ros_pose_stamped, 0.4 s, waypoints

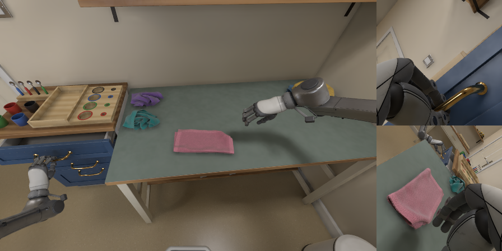R 628 -285 901, 29 15 -95, -7 99 13, 42, tips 14 21 134, 25 80 135, 7 80 135, -11 80 131. L 545 655 727, 92 24 -32, -31 -8 -95, 0, tips 18 -45 133, 24 -54 134, 5 -53 133, -11 -61 131. Base. Head 0 46. Camera 137 2 1391, 69 0 -72, 0 -100 0
right_pose: {position: {x: 0.6279, y: -0.2846, z: 0.9011}, orientation: {x: -0.026, y: 0.986, z: 0.072, w: 0.148}}
right_gripper: {position: 0.0419}
right_thumb: {thumb_x: 0.0138, thumb_y: 0.0215, thumb_z: 0.1338}
right_index: {index_x: 0.0250, index_y: 0.0796, index_z: 0.1354}
right_middle: {middle_x: 0.0065, middle_y: 0.0796, middle_z: 0.1354}
right_ring: {ring_x: -0.0115, ring_y: 0.0801, ring_z: 0.1314}
left_pose: {position: {x: 0.5452, y: 0.6549, z: 0.7268}, orientation: {x: -0.643, y: 0.496, z: -0.356, w: 0.462}}
left_gripper: {position: 0.0000}
left_thumb: {thumb_x: 0.0177, thumb_y: -0.0446, thumb_z: 0.1326}
left_index: {index_x: 0.0238, index_y: -0.0538, index_z: 0.1336}
left_middle: {middle_x: 0.0055, middle_y: -0.0533, middle_z: 0.1331}
left_ring: {ring_x: -0.0111, ring_y: -0.0612, ring_z: 0.1315}
base: {forward: 0.0000, left: 0.0000, turn_left: 0.000}
head: {pan: 0.001, tilt: 0.801}

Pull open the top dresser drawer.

right_pose: {position: {x: 0.6273, y: -0.2851, z: 0.9014}, orientation: {x: -0.026, y: 0.986, z: 0.072, w: 0.149}}
right_thumb: {thumb_x: 0.0141, thumb_y: 0.0213, thumb_z: 0.1338}
right_index: {index_x: 0.0249, index_y: 0.0793, index_z: 0.1354}
right_middle: {middle_x: 0.0066, middle_y: 0.0795, middle_z: 0.1354}
right_ring: {ring_x: -0.0115, ring_y: 0.0799, ring_z: 0.1314}
left_pose: {position: {x: 0.5000, y: 0.6504, z: 0.7292}, orientation: {x: -0.643, y: 0.496, z: -0.357, w: 0.461}}
left_thumb: {thumb_x: 0.0227, thumb_y: -0.0793, thumb_z: 0.1135}
left_index: {index_x: 0.0209, index_y: -0.0367, index_z: 0.1243}
left_middle: {middle_x: 0.0054, middle_y: -0.0486, middle_z: 0.1306}
left_ring: {ring_x: -0.0111, ring_y: -0.0562, ring_z: 0.1295}
